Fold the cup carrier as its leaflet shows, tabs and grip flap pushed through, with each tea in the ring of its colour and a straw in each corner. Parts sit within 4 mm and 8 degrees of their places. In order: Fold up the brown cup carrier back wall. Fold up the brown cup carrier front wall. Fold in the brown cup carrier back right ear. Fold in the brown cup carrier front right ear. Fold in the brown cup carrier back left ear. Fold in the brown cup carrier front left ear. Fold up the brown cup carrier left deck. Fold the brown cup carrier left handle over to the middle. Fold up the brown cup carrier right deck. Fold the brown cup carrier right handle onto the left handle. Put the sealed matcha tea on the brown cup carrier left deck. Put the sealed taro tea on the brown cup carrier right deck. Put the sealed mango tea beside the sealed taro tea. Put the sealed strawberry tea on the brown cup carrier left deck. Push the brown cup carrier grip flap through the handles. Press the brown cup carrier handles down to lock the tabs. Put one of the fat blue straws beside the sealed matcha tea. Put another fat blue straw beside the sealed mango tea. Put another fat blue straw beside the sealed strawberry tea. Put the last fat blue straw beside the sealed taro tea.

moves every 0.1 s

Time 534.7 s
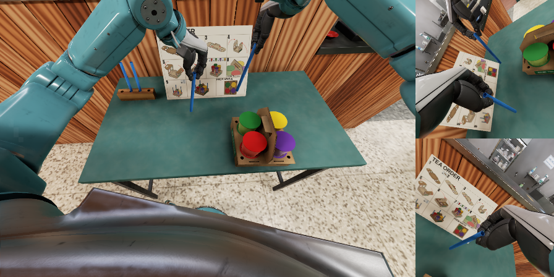C560 R537557366491599504502496600005t515536625i524557626m506555625e588533288 L487569348486599505434495425005t515463624i524443625m507444625e415554312

Rm500501500 Lt501498499i500502499
Ri500498499 Lm499501499
hold
hold
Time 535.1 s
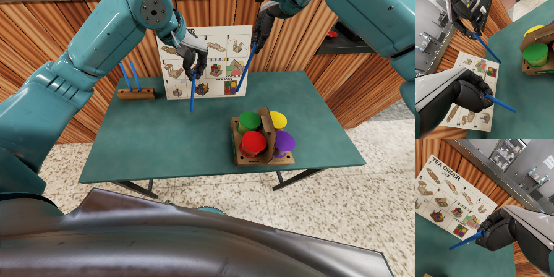C560 R537557367491599505502496600006t515535624i524557625m506555625e588533288 L487569348486599505434495425005t516463624i524443625m506444625e415554312

Rt501503500m500499500 Lt500495499i499502499m500501500
Rt501504499i499497499 Lt501493499i499503499m500502500
R500500501 Lt501493498
R502500509t501503499 L507502503498503495500t501494498i499504499
